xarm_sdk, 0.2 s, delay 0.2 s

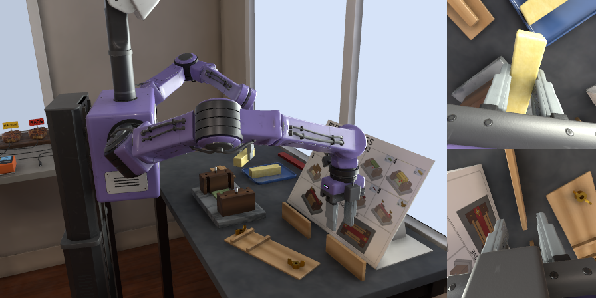R 572 -341 112, 0 0 -100, -97 -26 0, 42. L 428 168 119, 0 0 -100, 83 -56 0, 31. Base. Camera 163 -1246 651, 13 93 -33, 99 -14 -3
right.set_servo_cartesian([571.9, -340.8, 111.7, 179.9, 0.3, -74.8])
right.set_gripper_position(381)
left.set_servo_cartesian([428.3, 168.0, 118.6, -180.0, -0.3, 56.0])
left.set_gripper_position(279)
base.move(0.0, 0.0, 0.0)

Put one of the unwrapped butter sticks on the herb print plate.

right.set_servo_cartesian([572.9, -341.6, 106.8, 179.9, 0.1, -74.8])
right.set_gripper_position(327)
left.set_servo_cartesian([349.5, 71.8, 145.8, -179.5, 0.1, 88.0])
left.set_gripper_position(271)
